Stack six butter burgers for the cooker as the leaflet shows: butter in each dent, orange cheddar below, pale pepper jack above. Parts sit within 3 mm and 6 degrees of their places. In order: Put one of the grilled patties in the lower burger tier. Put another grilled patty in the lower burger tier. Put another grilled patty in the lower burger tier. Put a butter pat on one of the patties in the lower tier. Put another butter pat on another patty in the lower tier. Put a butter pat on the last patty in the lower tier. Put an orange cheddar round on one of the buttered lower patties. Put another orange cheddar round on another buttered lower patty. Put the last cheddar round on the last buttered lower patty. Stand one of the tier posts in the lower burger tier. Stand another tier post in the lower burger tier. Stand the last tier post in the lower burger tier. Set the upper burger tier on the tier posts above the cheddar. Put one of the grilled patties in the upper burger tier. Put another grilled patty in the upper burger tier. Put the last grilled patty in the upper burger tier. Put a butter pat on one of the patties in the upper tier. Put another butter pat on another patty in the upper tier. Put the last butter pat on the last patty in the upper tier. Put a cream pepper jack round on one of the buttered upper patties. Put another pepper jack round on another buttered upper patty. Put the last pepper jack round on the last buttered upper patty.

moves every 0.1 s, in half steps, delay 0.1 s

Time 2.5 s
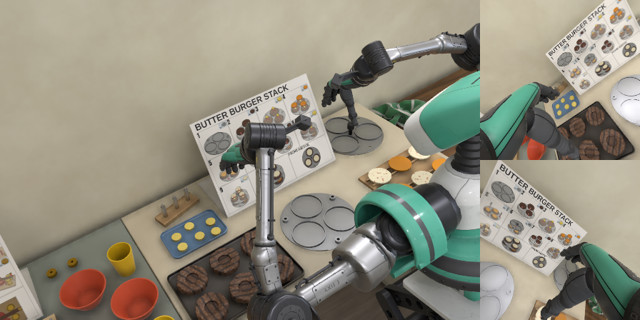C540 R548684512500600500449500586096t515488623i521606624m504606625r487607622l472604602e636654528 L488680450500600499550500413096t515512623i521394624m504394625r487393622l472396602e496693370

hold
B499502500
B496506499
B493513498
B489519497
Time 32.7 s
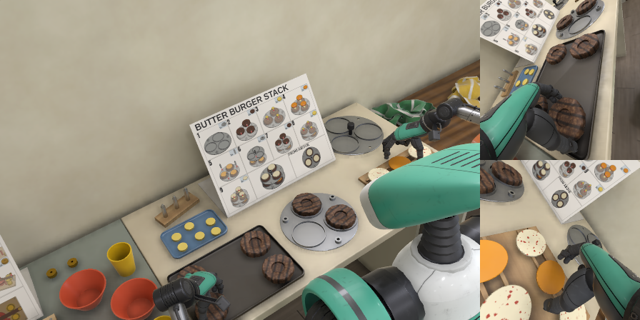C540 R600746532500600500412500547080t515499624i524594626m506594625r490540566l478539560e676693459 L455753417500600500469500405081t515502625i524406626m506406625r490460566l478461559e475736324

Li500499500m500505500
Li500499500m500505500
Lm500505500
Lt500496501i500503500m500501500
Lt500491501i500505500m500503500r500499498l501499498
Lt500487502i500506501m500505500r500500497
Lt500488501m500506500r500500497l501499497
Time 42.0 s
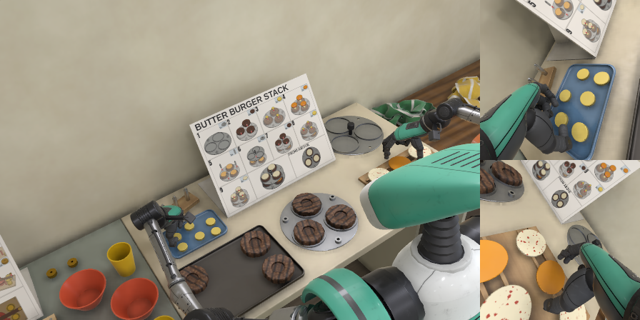C540 R600746532500600500412500547080t515499624i524594626m506594625r490540566l478539560e676693459 L427754477500600499486499401022t517479606i517427608m506457574r490460566l479461559e459724383

L489518500
L496518500
L500512500
hold
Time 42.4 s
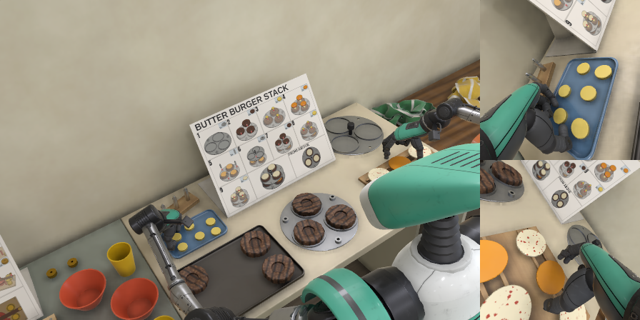C540 R600746532500600500412500547080t515499624i524594626m506594625r490540566l478539560e676693459 L425758478500600499486499401022t517479606i517427607m506457574r490460566l479461559e460725383

L501502498
hold
Lt500497500i500502500
Lt500495500i500505500
hold
Li500504501
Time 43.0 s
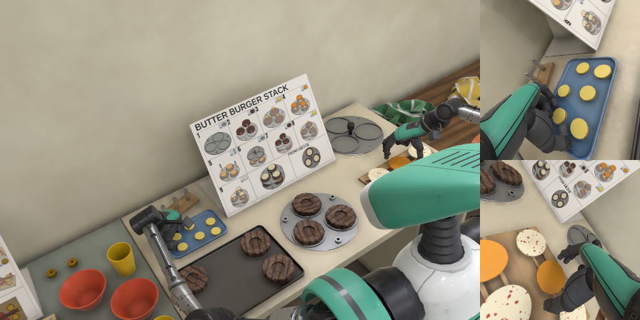C540 R600746532500600500412500547080t515499624i524594626m506594625r490540566l478539560e676693459 L426758477500600499486499401017t517476606i517431607m506457574r490460566l479461559e460725383

Lt500498500i500504501
Li500504501
Lt500501500i500501500r500500499
Lt500499499i500502499m500500499r500500498l500499499
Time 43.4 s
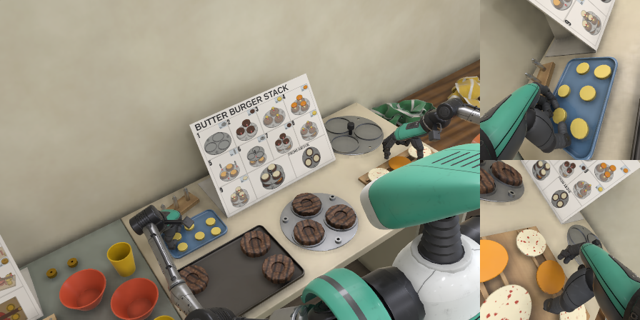C540 R600746532500600500412500547080t515499624i524594626m506594625r490540566l478539560e676693459 L426758478500600499486500401014t517475607i517433608m506457574r490460566l479461559e460725383

Lt501496498i501504498m501500497r500500497l501500497
Lr500500497l501500497
Lt501494498i501506498m500500497r500500497l501500497
L500492500m500500497r500500497
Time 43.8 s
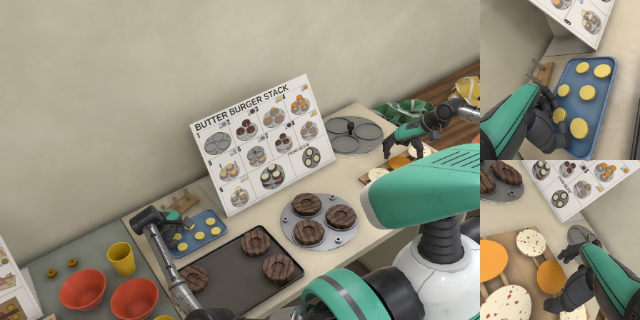C540 R600746532500600500412500547080t515499624i524594626m506594625r490540566l478539560e676693459 L425758477500600499486499401013t518473606i518434607m507457571r490460563l479461556e460725383

L502482501m500500497r500500497l500500498
L516466503t500495498m500500497r500500497l500500498
L538456503m500500497l500499498
L567464507500498500500m500500497r500499497l500499498
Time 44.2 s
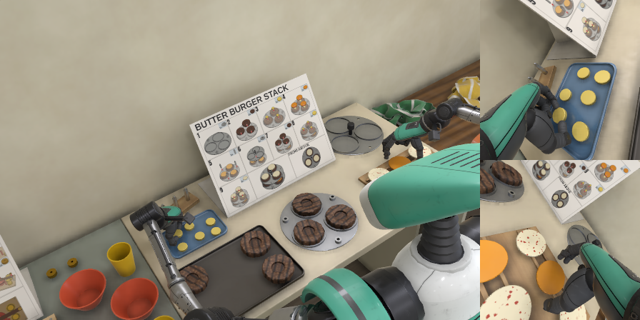C540 R600746532500600500412500547080t515499624i524594626m506594625r490540566l478539560e676693459 L431751478500600499486499401013t518473606i517434607m506457566r490460559l479460553e459724383

L592478509
L606490511500498500500i501507498m500499498l500499498
L609494514501496498500
L608496516501496498500m500499498r500499499l500499499
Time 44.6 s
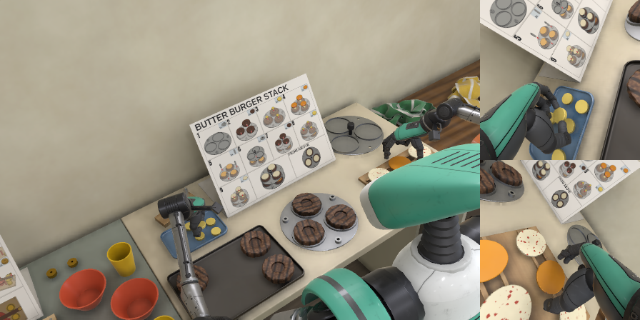C540 R600746532500600500412500547080t515499624i524594626m506594625r490540566l478539560e676693459 L450749480500600500488500401013t518473606i517434608m506456564r490459557l478459551e460729380

L607496519
L608496522500498500500
L607496524r499498499
L606496526500498500500
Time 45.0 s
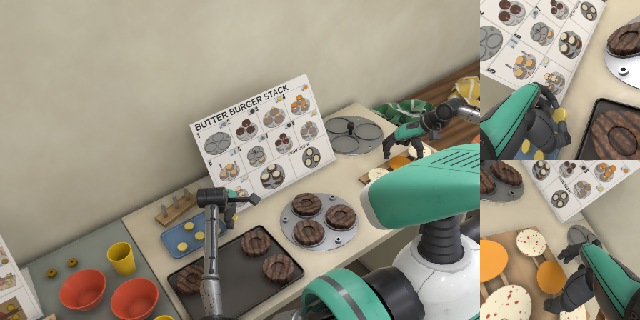C540 R600746532500600500412500547080t515499624i524594626m506594625r490540566l478539560e676693459 L476749485500600500490500401013t518473606i517434608m506455562r490458556l478458551e464732384

L607496528501498498500
L607496528501498498500e528506547
L606496528500498500500
L605494529500498500500
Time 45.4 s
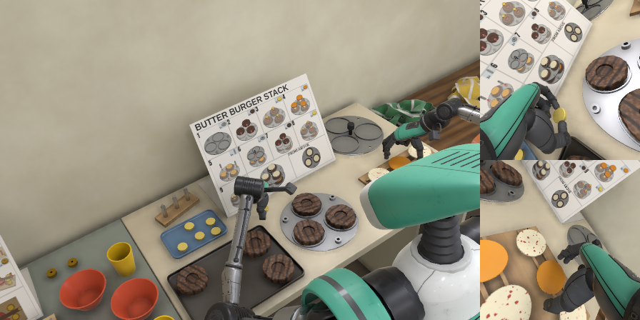C540 R600746532500600500412500547080t515499624i524594626m506594625r490540566l478539560e676693459 L496748491500600500492500400013t518473606i517434608m506455562r490457556l478458551e470734393

L605496529500496500500
L601502528
L592508524500498500500
L565518517
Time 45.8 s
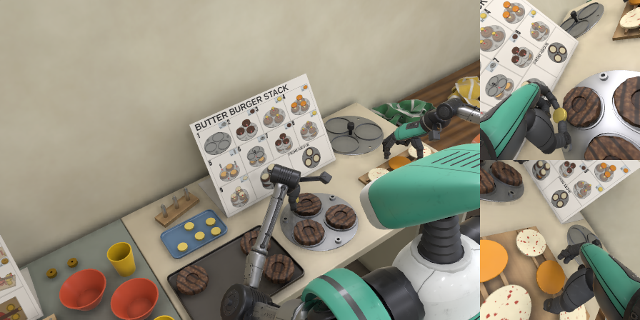C540 R600746532500600500412500547080t515499624i524594626m506594625r490540566l478539560e676693459 L519749497500600500494500400013t518473606i517434608m506455562r490457556l478458551e480735404

L535526509
L513520501
hold
hold
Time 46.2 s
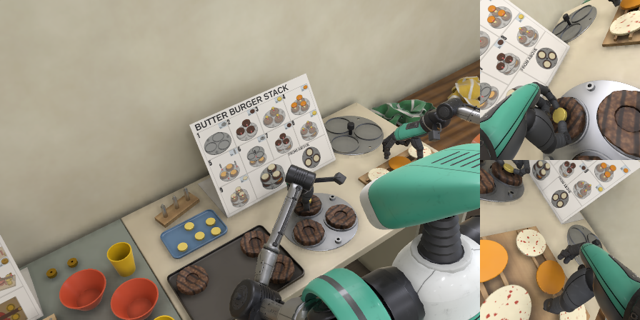C540 R600746532500600500412500547080t515499624i524594626m506594625r490540566l478539560e676693459 L522752498500600500494500400013t518473606i517434608m506455562r490457556l478458551e483737405

hold
L502504501t499496499i501505498
L502506501t500499499i501502499
Lt500501500i500499500
Lt500502500
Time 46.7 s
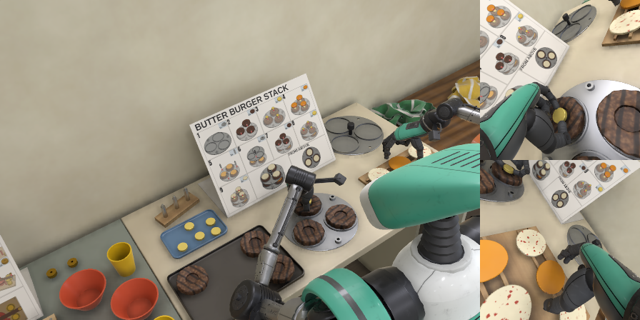C540 R600746532500600500412500547080t515499624i524594626m506594625r490540566l478539560e676693459 L522753498500600500494500400014t518473606i518433608m506455562r490457556l478458551e483737405

Lt500503500i499498500
L501498498t500503500i500498500
L501488498t499505500i499495500m500500502r500501501l500501501
L496478498t499503500m500501506r500501502
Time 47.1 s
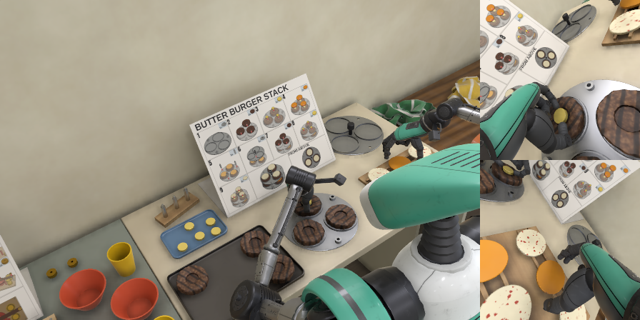C540 R600746532500600500412500547080t515499624i524594626m506594625r490540566l478539560e676693459 L522753498500600500494500400018t518476606i517431608m506455563r490457556l478458551e483737405

L483470495500504500500m500502507r500502506l501502505
L462470488500508500500m500501507r500501504l501501504
L429480478500514500500m500500506l501502504
L404494470500518500500r500502503l500500504
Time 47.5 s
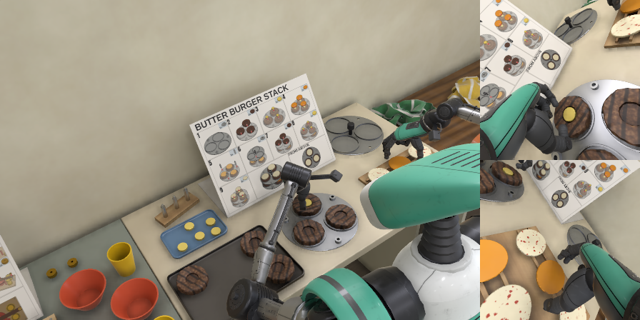C540 R600746532500600500412500547080t515499624i524594626m506594625r490540566l478539560e676693459 L517747496500600500490500401022t517479606i516427608m506457571r490459561l478461555e478735402

L391500465500520500500r500502503
L389502464500522500500r500501503l501500502
L390504466500522500500l501500501
L390504466500520500500r500499501
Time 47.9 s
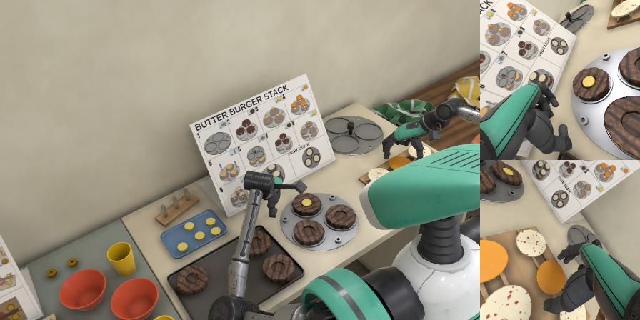C540 R600746532500600500412500547080t515499624i524594626m506594625r490540566l478539560e676693459 L494747489500600500475500403022t517479606i516427608m506457574r490461564l479461559e468733390

L391504465500520500500r500499501
L391504465498522499500r500499501
L389504470498522499500
L388504476500522500500r500500501
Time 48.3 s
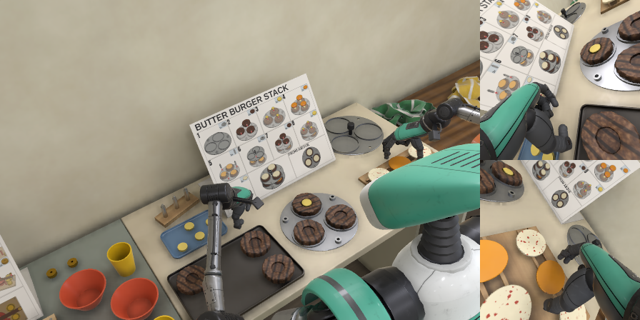C540 R600746532500600500412500547080t515499624i524594626m506594625r490540566l478539560e676693459 L470748482500600500460500408022t517479606i516427608m506457574r490460565l479461559e462730383

L388504487500520500500
L392504499500520500500
L403504519499520502500
L418508535499518502500
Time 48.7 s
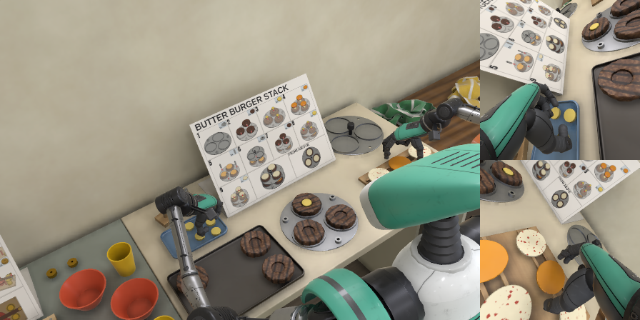C540 R600746532500600501412500547080t515499624i524594626m506594625r490540566l478539560e676693459 L447749480501600500447501415022t517479606i516427608m506457574r490460566l479461559e461722390

L439514535499514502500
L459522524501510503500
L479520513501506503500
L491510505
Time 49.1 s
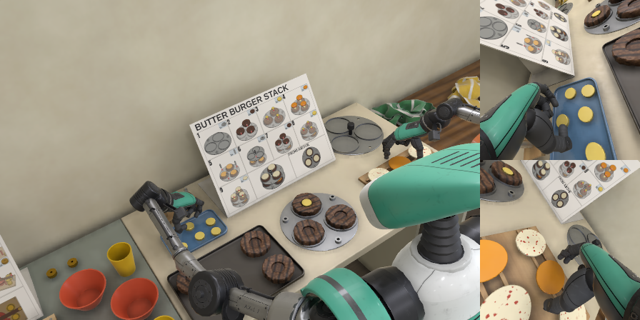C540 R600746532500600500412500547080t515499624i524594626m506594625r490540566l478539560e676693459 L435752486501600500439501421022t517479606i516427608m506457574r490460566l479461559e465712403

hold
hold
L500502500
L497510501
